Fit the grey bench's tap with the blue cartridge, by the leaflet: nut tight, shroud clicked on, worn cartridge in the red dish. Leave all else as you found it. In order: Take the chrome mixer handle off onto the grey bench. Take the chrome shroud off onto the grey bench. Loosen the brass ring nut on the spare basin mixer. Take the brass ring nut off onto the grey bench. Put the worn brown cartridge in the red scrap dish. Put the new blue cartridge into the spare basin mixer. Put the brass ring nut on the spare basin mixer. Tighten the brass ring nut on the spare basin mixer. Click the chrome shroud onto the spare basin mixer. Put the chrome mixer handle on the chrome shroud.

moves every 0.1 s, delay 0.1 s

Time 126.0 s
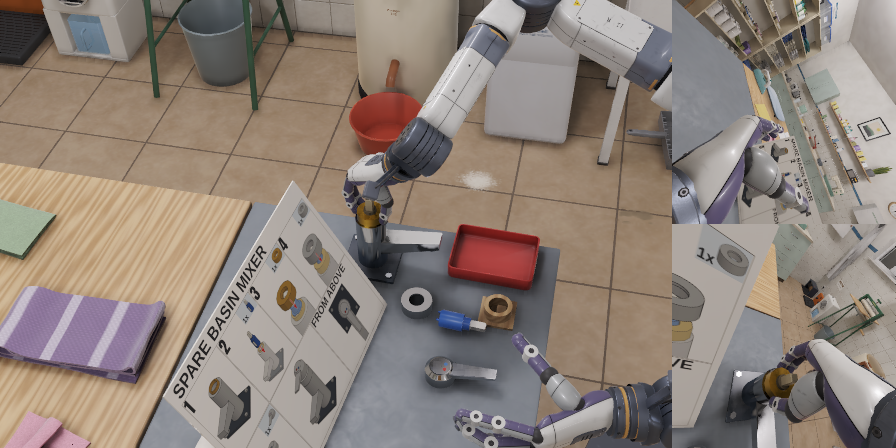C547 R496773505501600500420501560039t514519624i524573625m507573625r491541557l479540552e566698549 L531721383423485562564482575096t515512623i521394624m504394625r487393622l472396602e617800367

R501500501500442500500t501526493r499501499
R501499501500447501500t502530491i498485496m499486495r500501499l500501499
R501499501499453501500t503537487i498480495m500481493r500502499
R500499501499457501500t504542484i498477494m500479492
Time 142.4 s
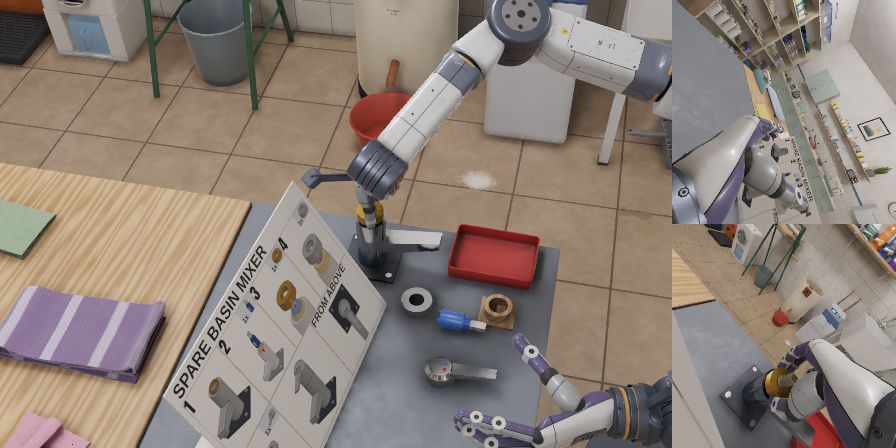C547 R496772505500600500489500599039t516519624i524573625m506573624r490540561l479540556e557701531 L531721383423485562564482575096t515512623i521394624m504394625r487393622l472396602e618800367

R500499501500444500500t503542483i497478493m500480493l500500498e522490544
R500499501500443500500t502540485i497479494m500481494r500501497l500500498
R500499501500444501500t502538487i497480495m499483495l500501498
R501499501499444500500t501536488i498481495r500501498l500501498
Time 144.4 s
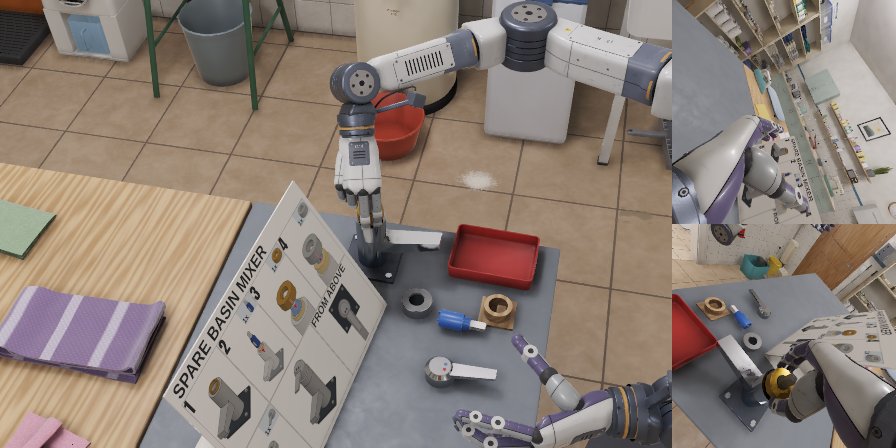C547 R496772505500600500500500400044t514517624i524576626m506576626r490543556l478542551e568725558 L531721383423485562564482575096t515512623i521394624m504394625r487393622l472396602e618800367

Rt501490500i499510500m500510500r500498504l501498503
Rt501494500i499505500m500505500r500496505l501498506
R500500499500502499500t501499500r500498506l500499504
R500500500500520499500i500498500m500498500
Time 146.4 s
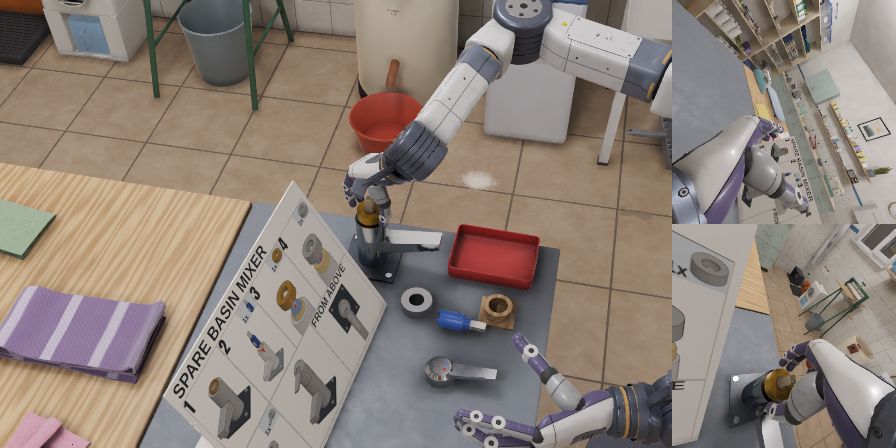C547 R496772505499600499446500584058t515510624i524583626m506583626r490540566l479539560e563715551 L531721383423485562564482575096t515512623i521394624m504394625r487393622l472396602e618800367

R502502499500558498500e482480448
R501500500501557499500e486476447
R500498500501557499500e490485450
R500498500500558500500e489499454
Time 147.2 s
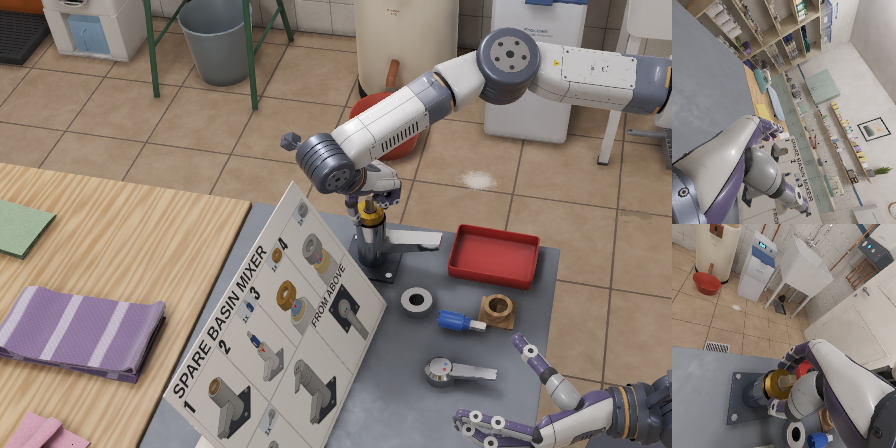C547 R496772505500600500572500570042t515517625i524574626m506575626r490540566l479539560e552709518 L531721383423485562564482575096t515512623i521394624m504394625r487393622l472396602e617800367

R501500500500488500500t501512498i499494499m500493498r500500499l500500499
R500501500500468500500t503530491i498487496m500486494r500500497l500500498
R499500500500452500500t504545483i498480493m499479491l501500497e509475524
R500500500500445500500t503544483i498479494r500500497
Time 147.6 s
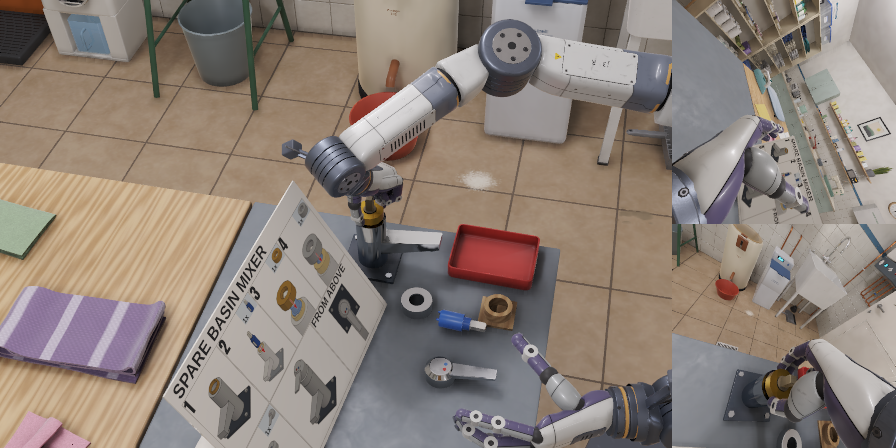C547 R496772505500600500551500586039t516519624i523572625m506573625r490540564l479539559e552708521 L531721383423485562564482575096t515512623i521394624m504394625r487393622l472396602e617800367

R501499501500443499500t503544482i498477493m499477491r500500497l501500497
R501499501500442499500e516481538
R501500501500443500500t501541485i497478494m500479492r499500497l500500497
R501499501500443500500t500537487i497481495m501481493r499500497e522487544
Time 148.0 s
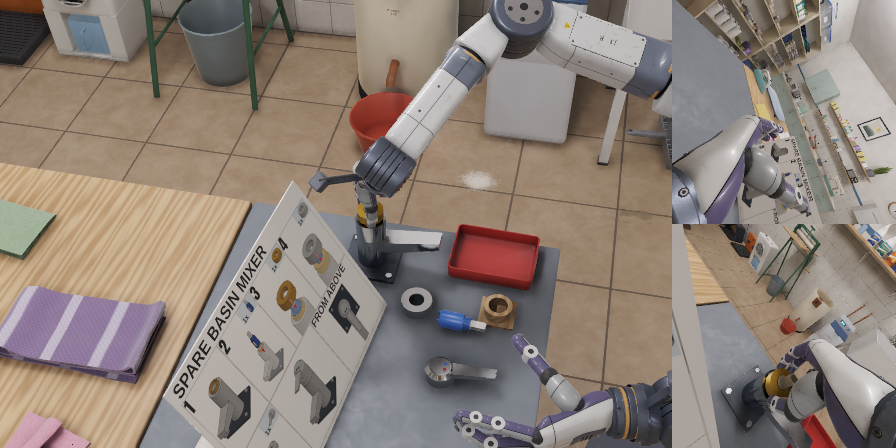C547 R496772505501600500475500597038t517520624i525572625m505573625r491540561l480539555e558699533 L531721383423485562564482575096t515512623i521394624m504394625r487393622l472396602e618800367

R501500501500444500500t499532490i497483496m501483495l500500498e523499548
R501500501500443500500t498528492i498485497m501485496r500501497l500501498
R501500502499443500500t498524494i498487497m500487496
R501500502499443500500t497522495i499487497m500488496
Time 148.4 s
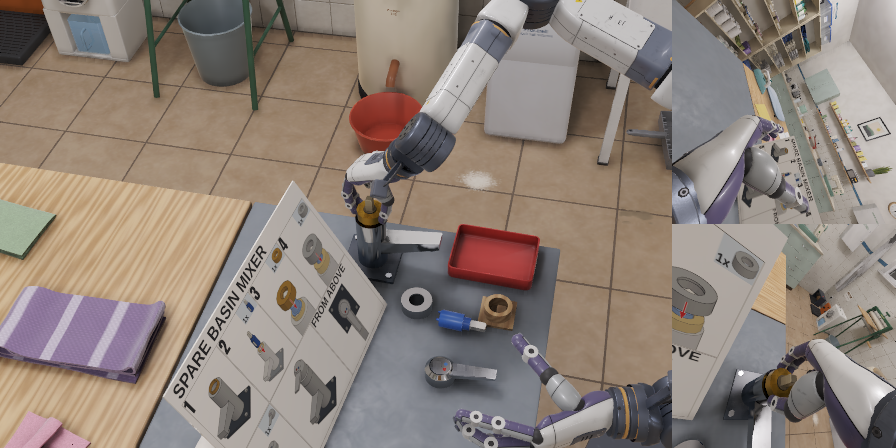C547 R496772505501600500414501551039t517520624i524573626m506573626r490540558l479540553e567697550 L531721383423485562564482575096t515512623i521394624m504394625r487393622l472396602e618800367

R501500502499446500500t497521495i499488497r500501499l500501499
R501500502499451501500t497524494i498486497m500486496
R501500502499456501500t499529491i498484496m500483494r500502499l500501499e515509519
R501500502499459500500t501535488i497481495m500480493l500501499
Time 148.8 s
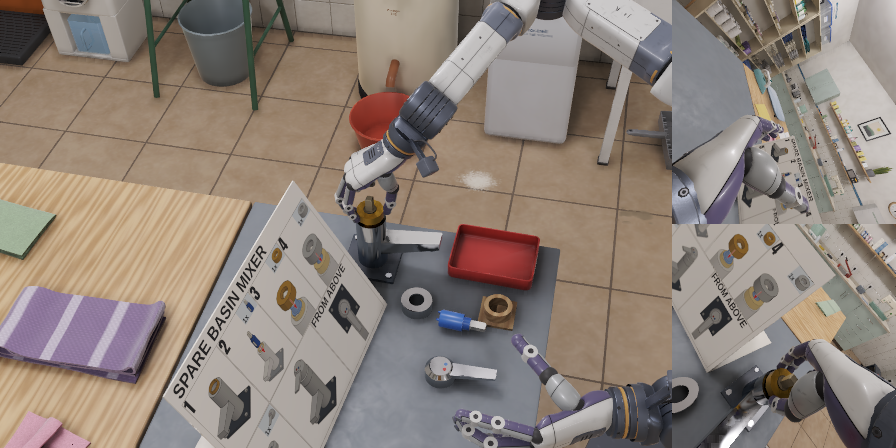C547 R496772504500600500402500483039t515520624i524573626m506574626r490541557l478541552e577703565 L531721383423485562564482575096t515512623i521394624m504394625r487393622l472396602e618800367

R500500502500461500500t502537487i497479494m500478492
R499500502499462500500t502538487e500527507
R499499502499461500500e496538504
R499499502499458499500t502536488i497481495m499479493e489544496
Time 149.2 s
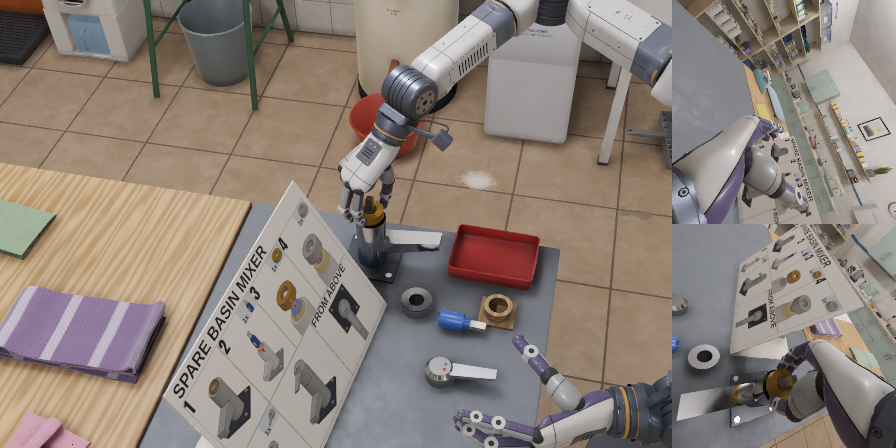C547 R496772505500600500424500434039t515520624i524572625m506574626r490543556l478542551e579708568 L531721383423485562564482575096t515512623i521394624m504394625r487393622l472396602e617800367

R499500502500455499500t502533489i498483495m499481493e483539487
R499500502500451499500t501530491i498485496m500483494
R499500502499450500500t501528492m500484495
R499498501498465499500t501527493i498486497m500485495
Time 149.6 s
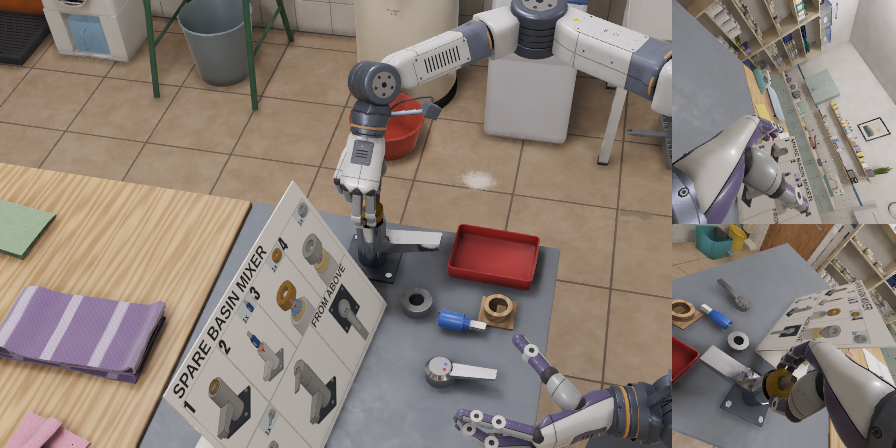C547 R496771505500600501478501402039t515519624i524572625m506574626r490543556l478542551e573723564 L531721383423485562564482575096t515512623i521394624m504394625r487393622l472396602e617800367

R499497501499484499500t501526493i498487497
hold
R499497501t501525493
Rt501526493
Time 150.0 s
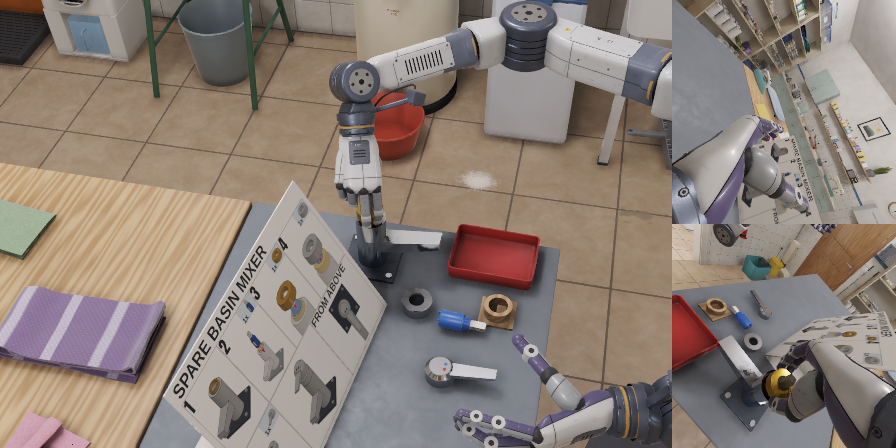C547 R496771505500600500501500400039t515519624i525572625m506574626r490543556l478542551e568724558 L531721383423485562564482575096t515512623i521394624m504394625r487393622l472396602e618800367

Rt501529492i498485497m500484495
Rt502532491i497484496m500482494
Rt502533490i497483496
Rt503532490
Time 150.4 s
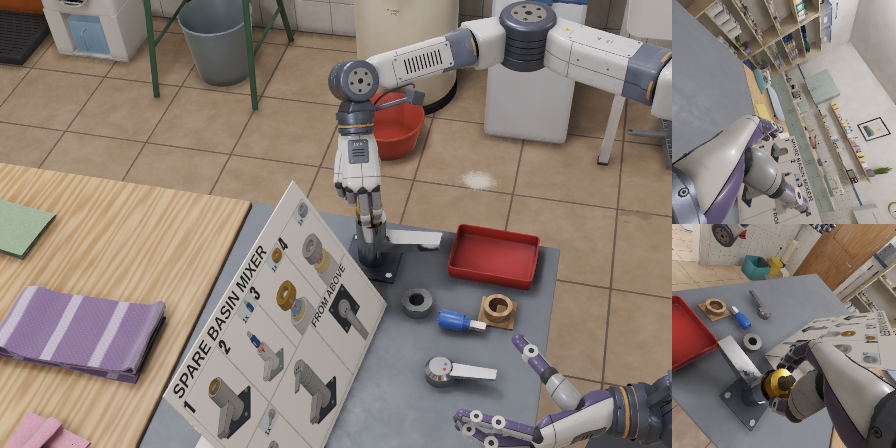C547 R496770505500600500500500400039t514519624i524572626m507573626r490543556l478542551e567724558 L531721383423485562564482575096t515512623i521394624m504394625r487393622l472396602e618800367

R500497500t502529492i498485496m499484494
R500490500t502527493i498486497m499485495
R500482500t502526493i498487496e501490500
R500477500t502525494i498488497m500486496e500486499
R501474496500501500500t502524494
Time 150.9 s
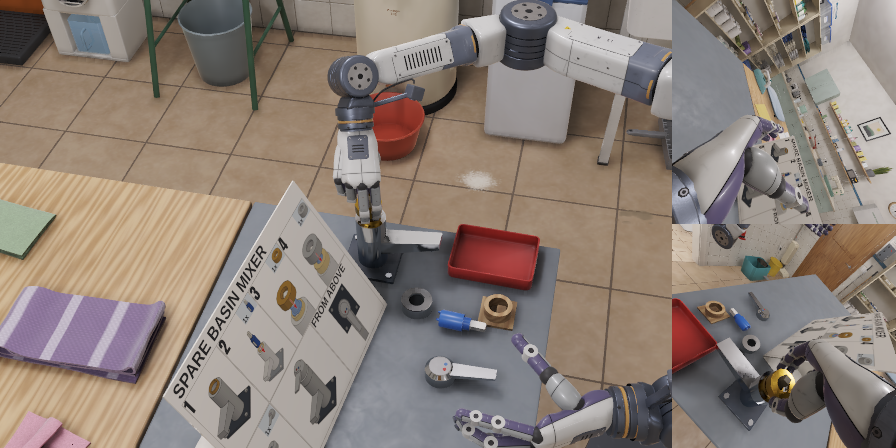C547 R496767505500600500500500400039t514519624i524572626m506573626r490543556l478542551e567723558 L531721383423485562564482575096t515512623i521394624m504394625r487393622l472396602e618800367

R503473490500502500500m500487496
R506479477500503500500i498489498
R510493463500505500500t502523495
R512508452500507500500
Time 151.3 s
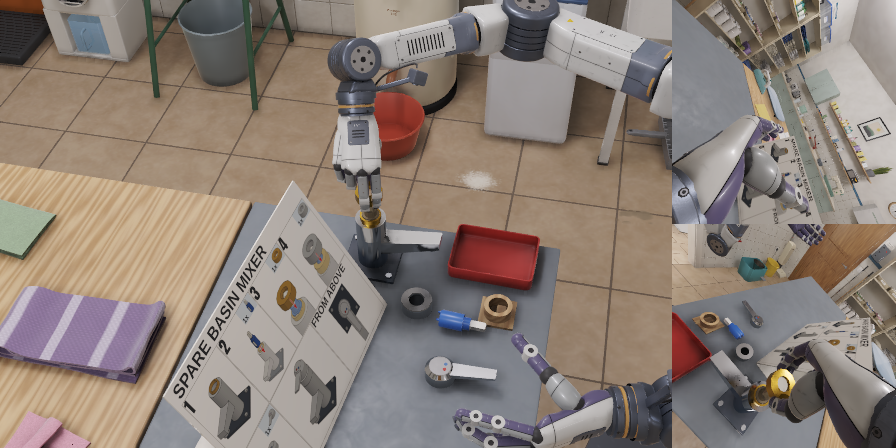C547 R497757501500600500498500400039t515519624i524572625m506573626r490543556l478542551e567718557 L531721384423485562564482575096t515512623i521394624m504394625r487393622l472396602e617800367

R513518449500508500500e496502494
R512524450500508500500e494503491
R512527453500508500500e493504489
R512531454499509500500
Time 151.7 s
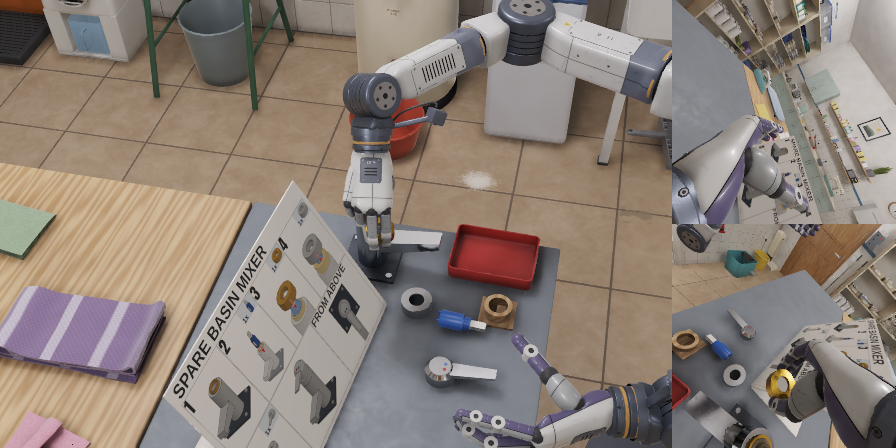C547 R501763482500600500488500401039t515518624i524572626m506573626r490543556l478542551e565719554 L531721383423485562564482575096t515512623i521394624m504394625r487393622l472396602e618800367

R511534456499509500500
R510537460500508500500
R510541463500508500500
R509542469500507501500e491511482
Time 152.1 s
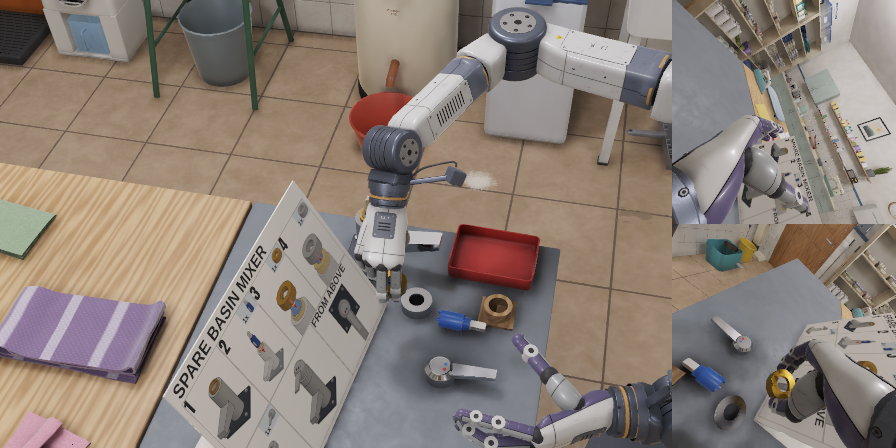C547 R504776464501600500476500403039t515518624i524572626m506573626r490543556l478542551e561723548 L531721383423485562564482575096t515512623i521394624m504394625r487393622l472396602e617800367

R507541476499506501500e493511485
R504535485499505501500
R502528492499504500500
R500517497
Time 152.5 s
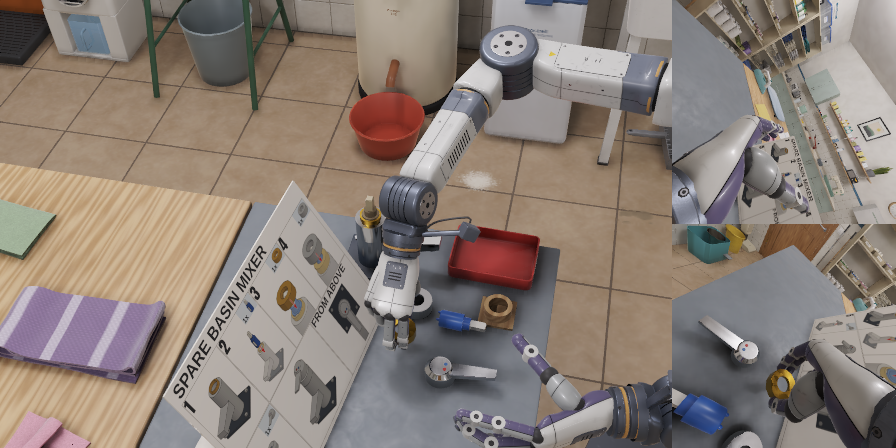C547 R507792454500600500468500405039t515518624i524572626m506573626r490543556l478542551e558727542 L531721383423485562564482575096t515512623i521394624m504394625r487393622l472396602e617800367

hold
hold
hold
hold
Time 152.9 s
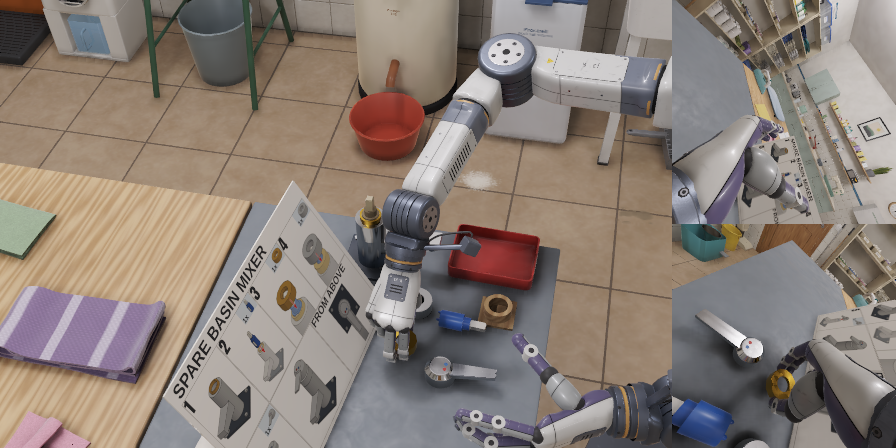C547 R507797453500600499466500406039t515518624i524572626m506573626r490543556l478542551e558730542 L531721383423485562564482575096t515512623i521394624m504394625r487393622l472396602e617800367

hold
hold
hold
R500499501
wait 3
R501505499
R501510499501500500500
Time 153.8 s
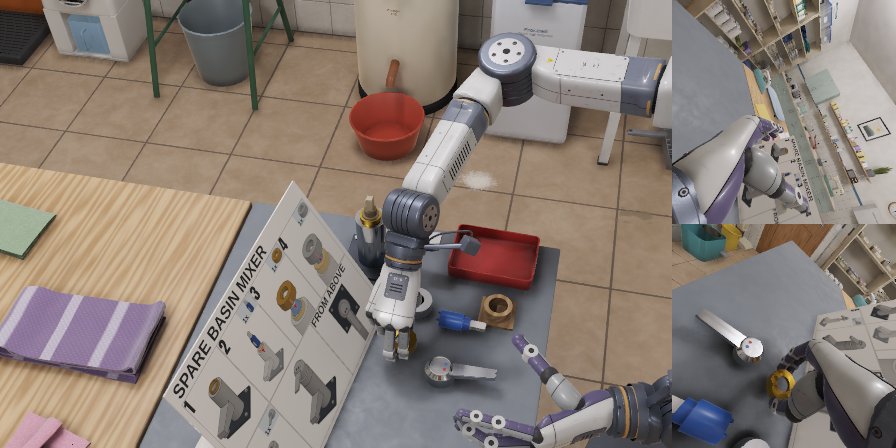C547 R507797453500600499466500406039t515518624i524572626m506573626r490543556l478542551e558730542 L531721383423485562564482575096t515512623i521394624m504394625r487393622l472396602e617800367

R502512498501500499500
R501510498t502518496i499492498m500491497
R501507499t501506499i500497499m500497499
R500504500t500499500i500501500m500501500
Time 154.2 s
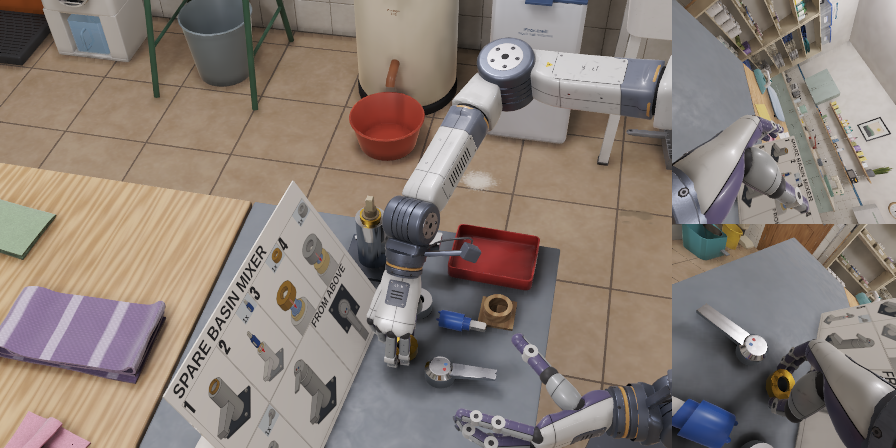C547 R507801452501600500466501406040t515518624i524572626m506573626r490543556l478542551e558731541 L531721383423485562564482575096t515512623i521394624m504394625r487393622l472396602e617800367

Rt499497500i500503500m500503500
Rt499496500i500505500m500506500
Rt500489500i500515500m500514500r500500503l500499504
Rt500490500i500512500m500515500r500499504l500499503
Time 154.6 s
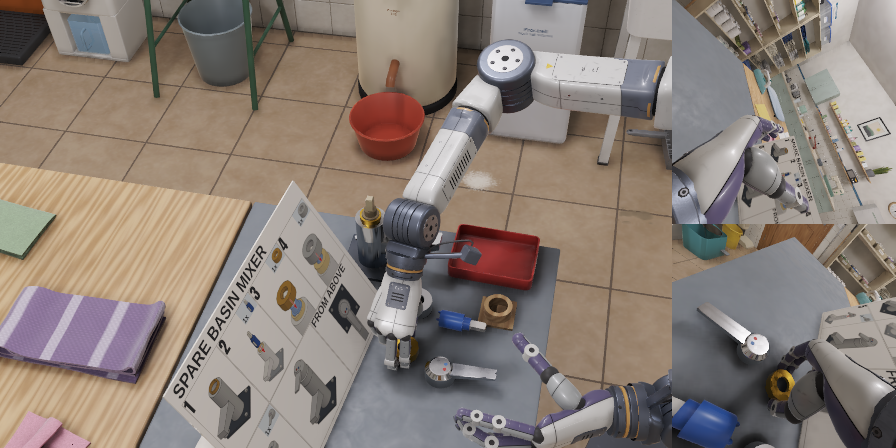C547 R507801453501600500466500406045t515515624i524574626m506575625r490543556l478542551e558732541 L531721384423485562564482575096t515512623i521394624m504394625r487393622l472396602e617800367

Rt500495500i500511500m501513500r500498507l501498506
Ri500503500m501508500r500499504l500500503
R500495500t500502500i500499500r499501504l500501503
R500486500m501501500r500500502l500500502
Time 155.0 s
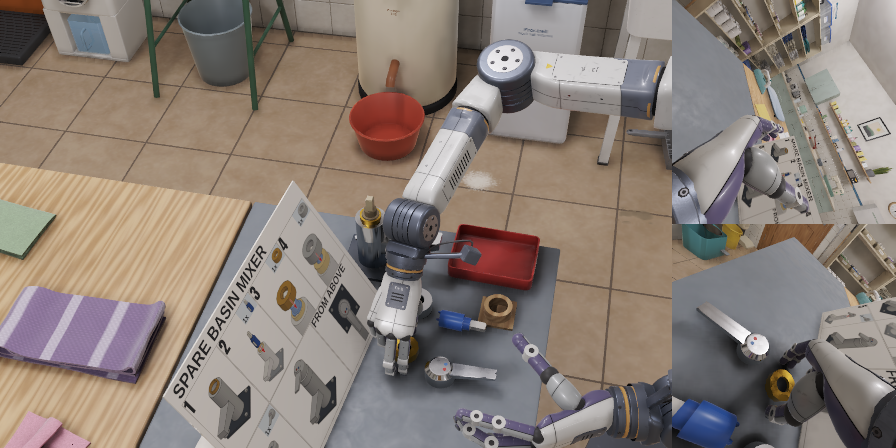C547 R507801453501600500466500406067t515507624i524588626m506590625r490541562l478540556e558732541 L531721383423485562564482575096t515512623i521394624m504394625r487393622l472396602e617800367

R500478500m500497500r500500502l500500502e501486504
R501475500m500494500e500485503
R501480500r500499501l501500501e500487502
R500490500r500499501e500495501
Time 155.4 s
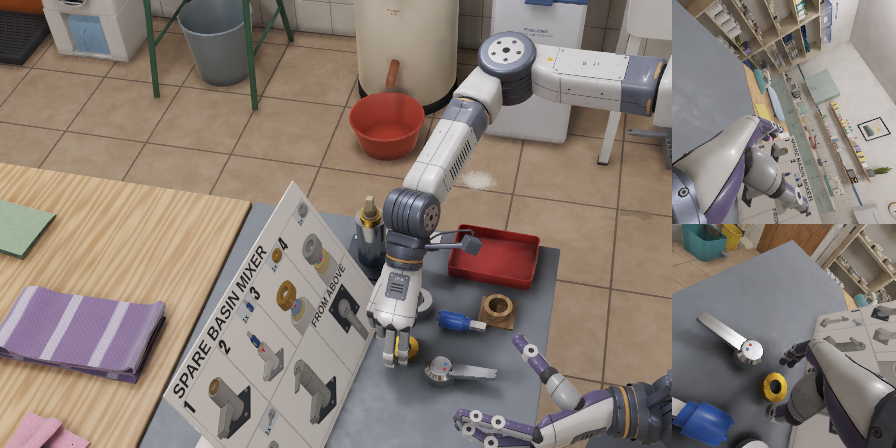C547 R507794453501600500466500406065t515508624i524586626m507589625r490541564l478540558e558728542 L531721383423485562564482575096t515512623i521394624m504394625r487393622l472396602e618800367

R499496500
R500500500r500500501l500499501
Rr500500501
hold
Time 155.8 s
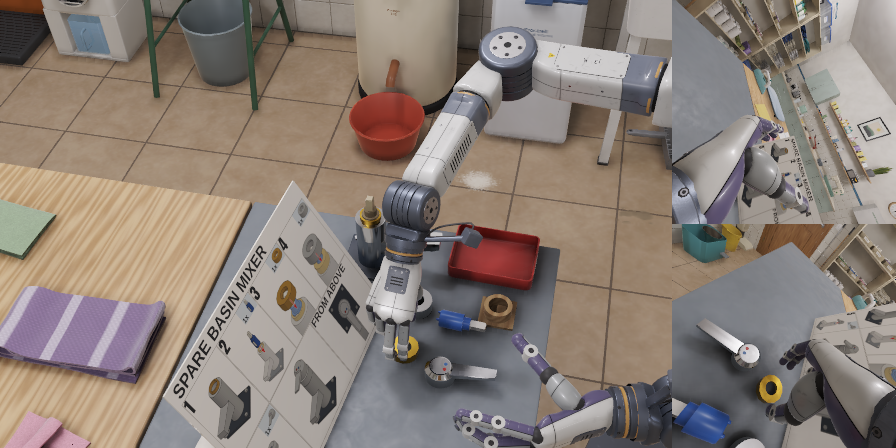C547 R507792453501600500466501406063t515508624i524586626m507586625r490540566l479539560e558726542 L531721383423485562564482575096t515512623i521394624m504394625r487393622l472396602e617800367

hold
hold
R500501499
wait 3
Ri499501500m500499500
Rt500495501i498506501m499489498
Rt500488500i495513500m498467479
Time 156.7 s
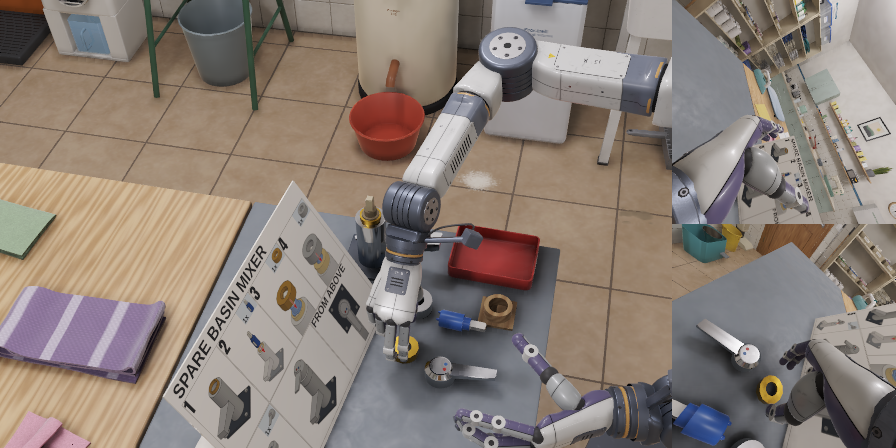C547 R507792452501600500466501406063t515508624i524586626m507586625r490540566l478539560e558727542 L531721383423485562564482575096t515512623i521394624m504394625r487393622l472396602e617800367

Rt501483499i494517498m499461461
Rt501485498i494514497m501471455
Ri496508498
Rt500496499
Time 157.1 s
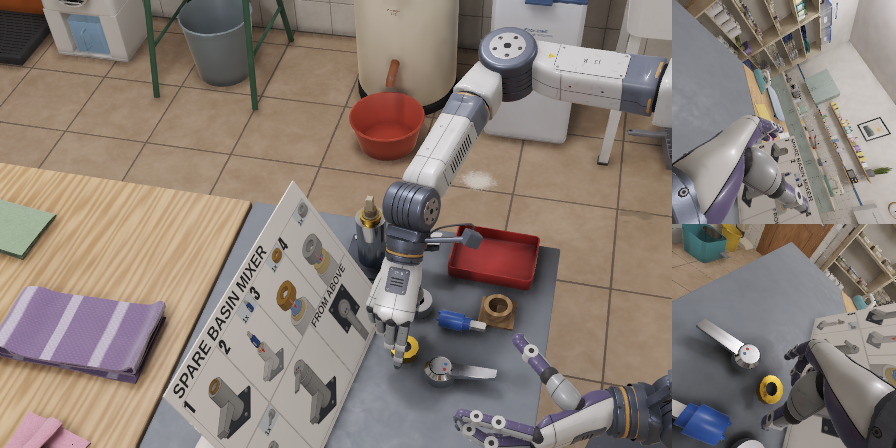C547 R507792452501600500466501406068t515492624i517603625m505546589r490540566l478539560e558727542 L531721383423485562564482575096t515512623i521394624m504394625r487393622l472396602e617800367

Rm500500495
hold
R500496501t500511501i500488502
R500489502500499501500
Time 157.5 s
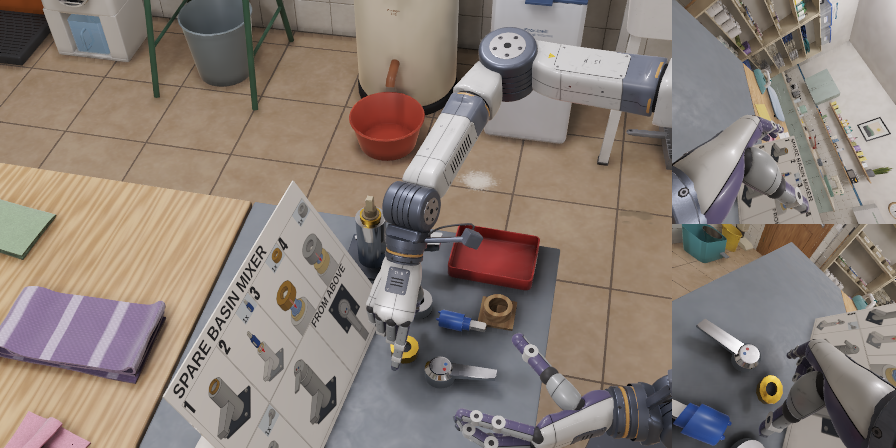C547 R508792452501600500466501406072t515488623i515606624m506544574r490540566l478539560e558727542 L531721383423485562564482575096t515512623i521394624m504394625r487393622l472396602e617800367

R499478505500498503500t500513501i500488501
R498469511501496505500t500512500i500489500
R496462520501495507500t500513500i500489500
R495459528501493509500t500512500i500489500e513480524
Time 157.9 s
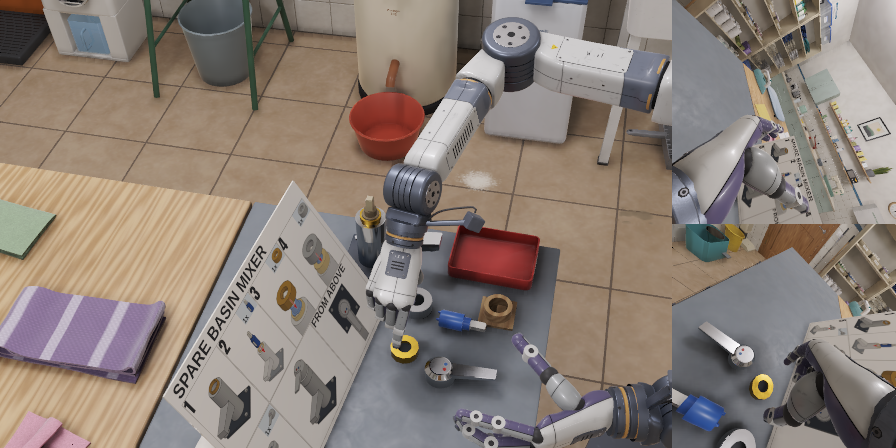C547 R507782455496600501469500405047t515504625i516589626m506544574r490540566l478539560e559723544 L531721383423485562564482575096t515512623i521394624m504394625r487393622l472396602e617800367

R493459536501492510500t500512500i500489500
R492462540502492510500t500501500i500499500
R491467543502492510500t500506499i500494499m500500499r500500499l501500499
R490470546502491511500t500502500i500496500m500499500r499500500l501500500
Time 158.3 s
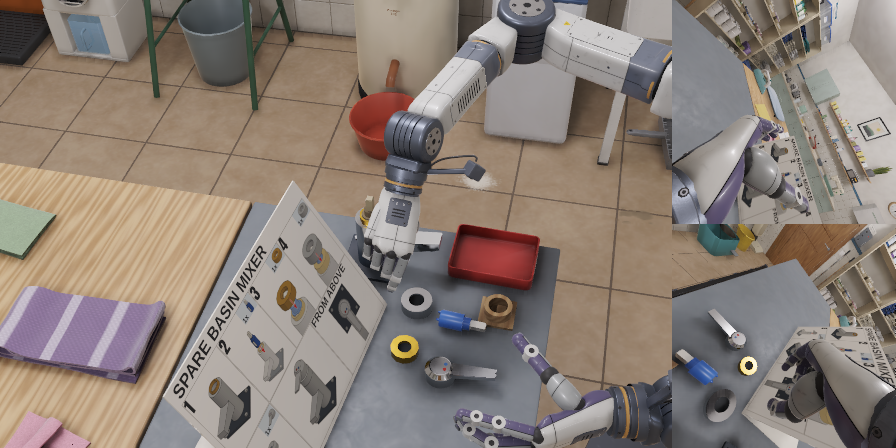C547 R504767470482598502480499402032t515515625i516579626m506544574r490540566l478539560e565717554 L531721383423485562564482575096t515512623i521394624m504394625r487393622l472396602e617800367

R490474548501491510500r499500500e521498527
R489478550501492510500t500499500i499500500r500500501e522499526
R489485551501493510500t500507499i500493499m500500499r500500499l500500499e522500524
R488495552502493510500t500502500i500499500m500501500r501500500l500499500
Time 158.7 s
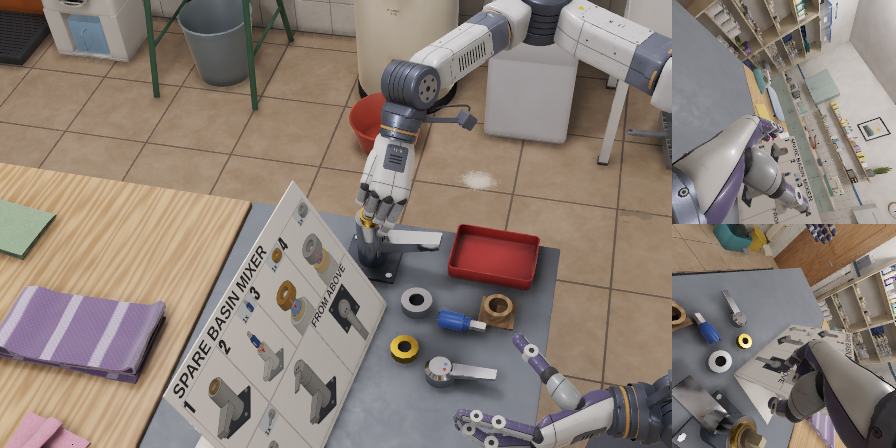C547 R500757489468595501491498400027t515517624i515575625m506543574r490540566l479539560e574716565 L531721383423485562564482575096t515512623i521394624m504394625r487393622l472396602e618800367

R490508544502493508500t500506499i500494499m500500499r500500499l500500499
R493522529501495506500t500499500i500502500m500500501r500500501l500500501
R496529514501497503500
R499529505t500498501
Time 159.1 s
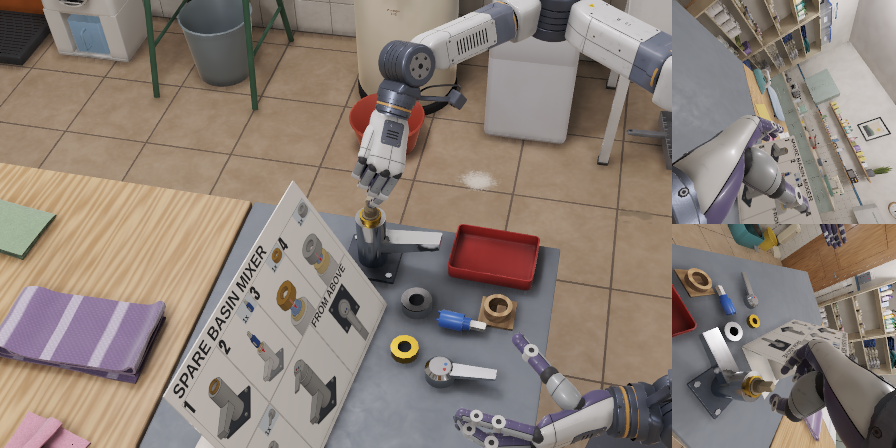C547 R497761504458591500500500400021t515522624i515571625m506543574r490540566l479539559e581720572 L531721384423485562564482575096t515512623i521394624m504394625r487393622l472396602e618800367

R500524501
R500518500
R500512499t500511500i500489500
R500506499t500513500
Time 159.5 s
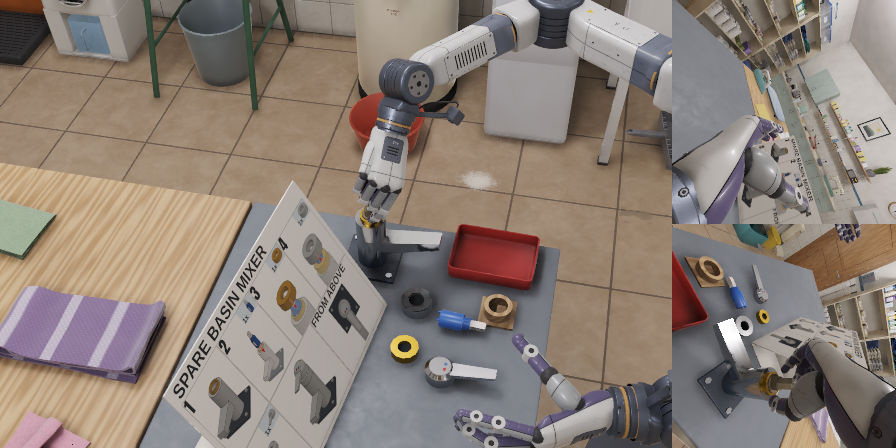C547 R497770505458591501500501400024t515520625i515573625m506543574r490540566l479539560e582724573 L531721383423485562564482575096t515512623i521394624m504394625r487393622l472396602e618800367

Rt500513500i500489500
R501502500500500500500t500502500i500499500l500500499
R500502500t501506497i501495498m500500499r500500498
Rt502512495i502488496m500500497r500500497l501500497
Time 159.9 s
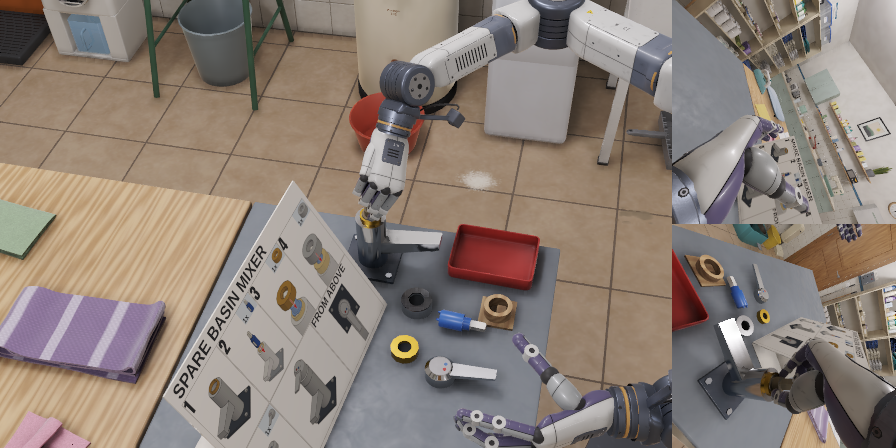C547 R497770505458591500500501400010t515530625i515564625m506543574r490540566l478539560e582724573 L531721383423485562564482575096t515512623i521394624m504394625r487393622l472396602e618800367

Rt502516495i502485495m500500497
R500500500m500500497r500500497l501501497
R500494500t501510498i501491498m500500497r500500497l501501497
R500487500t501506499i501496499m500500497
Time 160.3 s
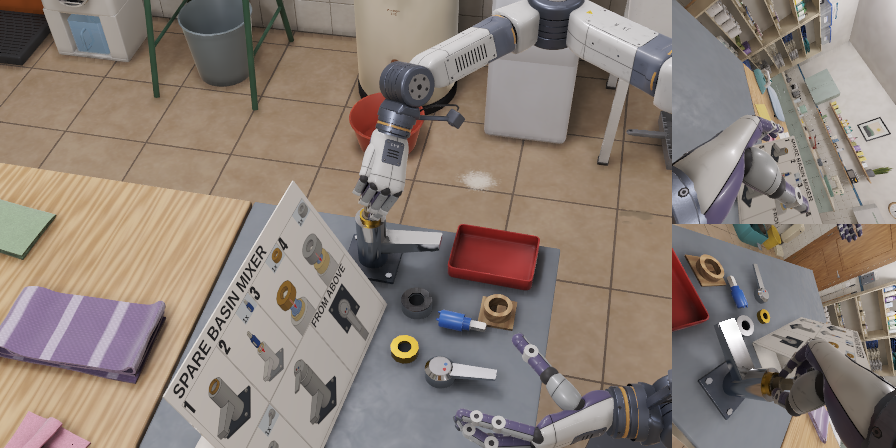C547 R497770505458591500500501400007t515531624i516562625m506543570r490540563l479540557e582724573 L531721383423485562564482575096t515512623i521394624m504394625r487393622l472396602e618800367

R500479500m500500497r500500497l500500498e501490500
R501475500m500500497r500500497l500500498e502488501
R505473500500501500500t500505498i500494498m500500497l500500498
R512476499500502499500t500506498i500493498r500501498l500501498
